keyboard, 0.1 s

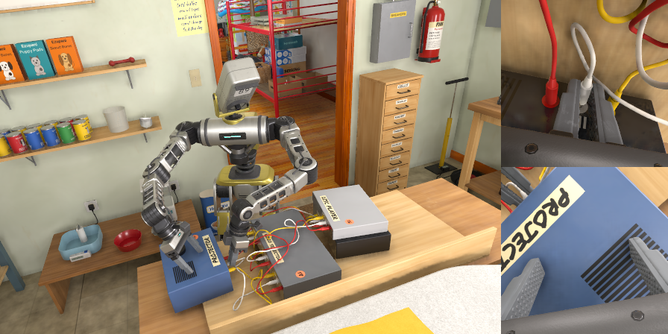R -268 777 848, 47 88 -8, -20 2 -98, 88. L -151 841 897, -29 95 -11, 35 0 -94, 11. Base. Camera 897, -5 47 88, 99 10 0

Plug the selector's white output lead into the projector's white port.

L> x11
